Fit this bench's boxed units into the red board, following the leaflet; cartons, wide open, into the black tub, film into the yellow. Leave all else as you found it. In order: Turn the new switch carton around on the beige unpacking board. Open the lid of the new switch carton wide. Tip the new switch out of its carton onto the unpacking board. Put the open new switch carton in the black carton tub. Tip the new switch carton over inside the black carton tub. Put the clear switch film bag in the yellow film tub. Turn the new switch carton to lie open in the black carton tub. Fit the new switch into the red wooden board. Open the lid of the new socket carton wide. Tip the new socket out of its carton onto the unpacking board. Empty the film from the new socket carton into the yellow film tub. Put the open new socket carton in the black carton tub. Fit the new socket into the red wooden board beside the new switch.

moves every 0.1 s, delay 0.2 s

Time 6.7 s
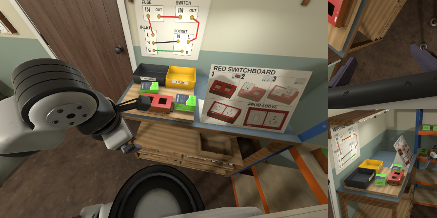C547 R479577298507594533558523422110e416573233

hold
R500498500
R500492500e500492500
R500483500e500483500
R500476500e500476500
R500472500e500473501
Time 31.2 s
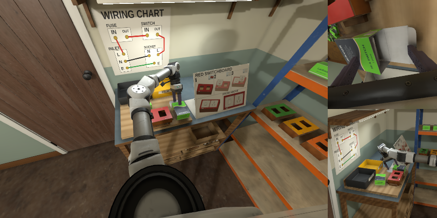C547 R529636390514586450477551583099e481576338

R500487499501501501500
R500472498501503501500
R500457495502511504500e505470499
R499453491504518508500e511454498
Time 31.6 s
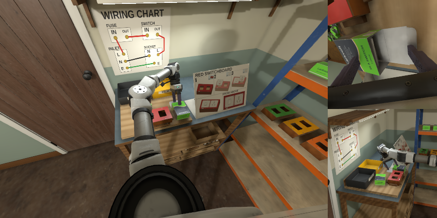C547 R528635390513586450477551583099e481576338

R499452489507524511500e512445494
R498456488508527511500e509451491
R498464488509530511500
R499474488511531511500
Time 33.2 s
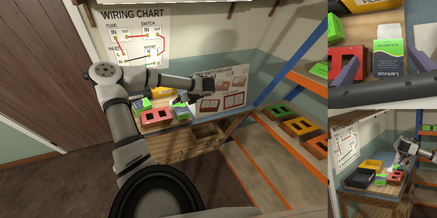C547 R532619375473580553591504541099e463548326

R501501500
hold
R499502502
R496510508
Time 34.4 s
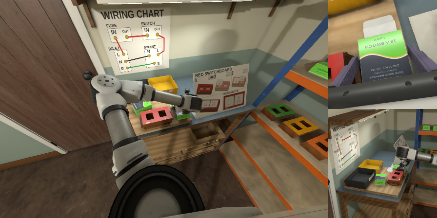C547 R531636379483576562596500527099e459558326

R500500500500500500483
hold
hold
hold
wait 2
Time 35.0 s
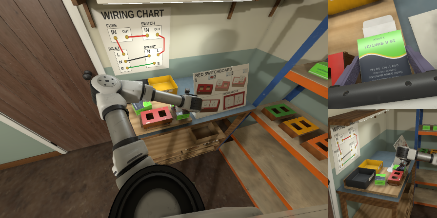C547 R531636379483576562596500527086e459558326

R500499500500499500494
R500494500
R500489500499500500500
R500488499498501499500
R501490499497500499500
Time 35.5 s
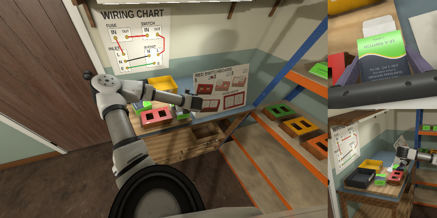C547 R531634379482576562596500527086e459558326

R502492498496500499500
R503494498495500499500
R502495498494500498500
R502495498494500498500
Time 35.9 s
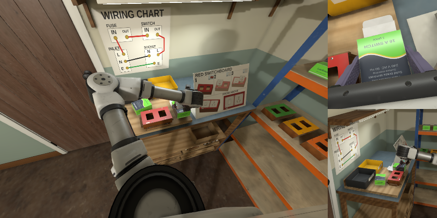C547 R531631379484580558596500527086e458556325

R501497499496500499500
hold
hold
hold
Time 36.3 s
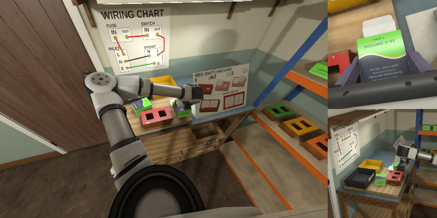C547 R532629378485584553596500527086e457555325

R500500500498500499500
R500499501497500499500
R500499502497500499500
R500499501497500499500
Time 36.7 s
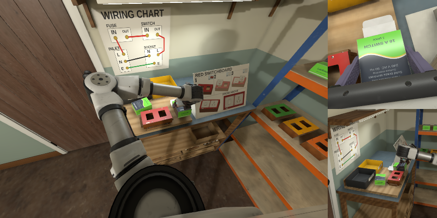C547 R532629378486585551596500527086e457555325

R500499501497500499500
R499499501497500499500
R499499502497500499500
R499499501496500499500e500497499
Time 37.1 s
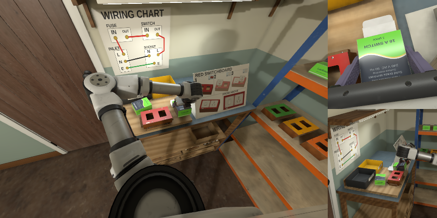C547 R532629379487587547596500527086e456556324

R500499501
R500499501497500499500
R500499502497500499500
R499499502496500499500
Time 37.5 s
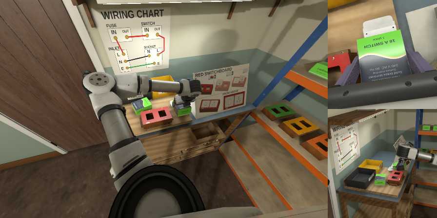C547 R532628380488589543596500527086e456555324

R500499501497500499500
R500499501497500499500
R500499501497500499500
R500500501496500499500
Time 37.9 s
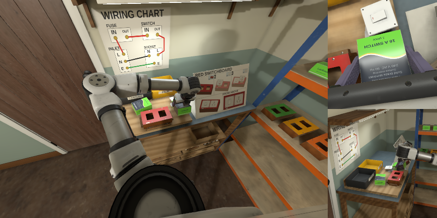C547 R532628380489591539596500527086e456555324

R500500501497500499500
R500499502497500499500
R499499502497501499500
R499499501497500499500
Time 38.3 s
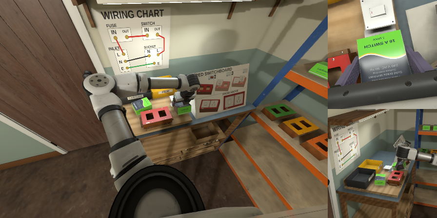C547 R532628381491593534596500527086e456556324

R500500500498500500500
R500500500
hold
hold
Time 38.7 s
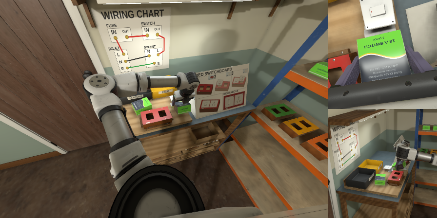C547 R532628381491595531596500527086e456557324

hold
R503500489501500500500
R506500477502500501500
R508500470503500501500
R508499471503500501500
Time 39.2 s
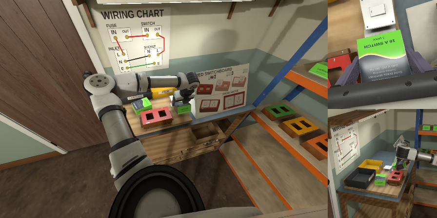C547 R532628380491594532596500527086e456556324

R506494477506500501500
R504488484509500502500
R503483490512500503500
R501480495513500504500e504492499
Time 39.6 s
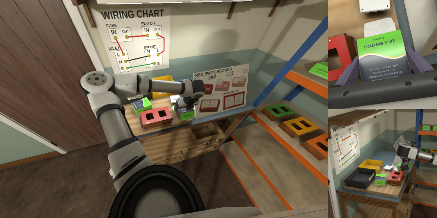C547 R535627368490592538596500527086e456553323

R497477504510500503500e498502499
R493475515507499502500e494501497
R488476526504499501500
R485479533503500501500
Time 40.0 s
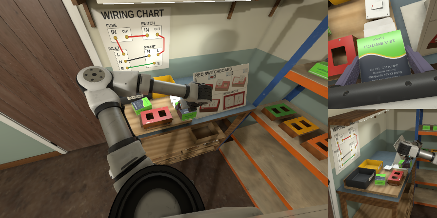C547 R535618366486584552596500527086e456550322

R483482537503500501500
R484483538503500501500
R483483538503499501500
R483483538503499501500
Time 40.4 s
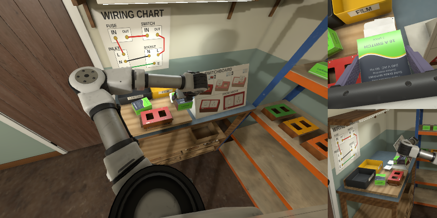C547 R530610379484581556596500527086e454548320

R483484538503500501500
R484486538503500501500
R484492537503499500500
R485498534503499500500
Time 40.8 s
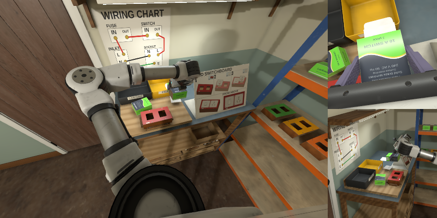C547 R522603395482579559596501528086e453548319

R490500522
R496500508
hold
hold
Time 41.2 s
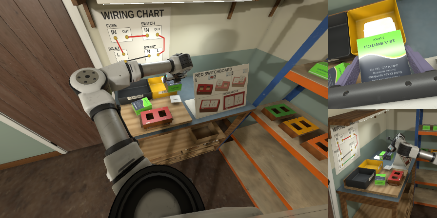C547 R516601408482577561596500529086e454550320

hold
hold
R500500500
R500501501498500500500
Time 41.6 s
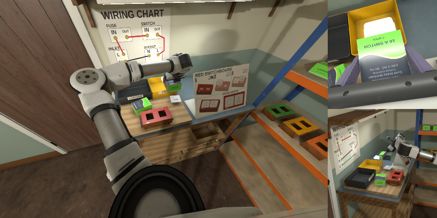C547 R516601408482577561596500529086e454550320

R499502503494500498500
R499503504491500497500
R499503504490500497500
R499503504490500497500
R499503504490500497500
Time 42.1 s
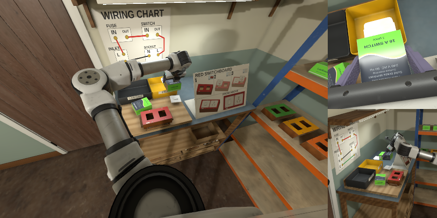C547 R516602409483582555596500529086e454551321

R499503504489500497500
R499503504489500497500
R498503504490500497500
R499503504490500497500
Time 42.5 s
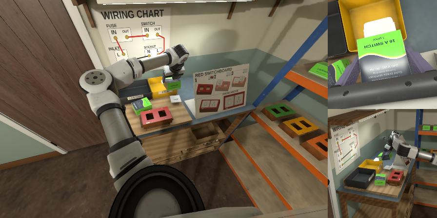C547 R516604410487590543596500529086e457553324

R498502504490500497500
R499502505490500497500
R499503504490500497500
R499503504489500497500
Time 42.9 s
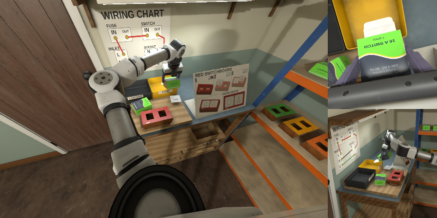C547 R515605412491595529596500529086e461555327

R498502504489500497500
R499502504490500497500
R499502503492500498500
hold
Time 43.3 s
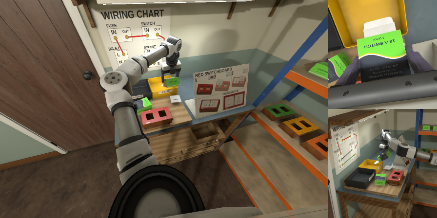C547 R514606414496599514596500529086e467557331

hold
hold
R499499503497499499500
R499500505493499497500
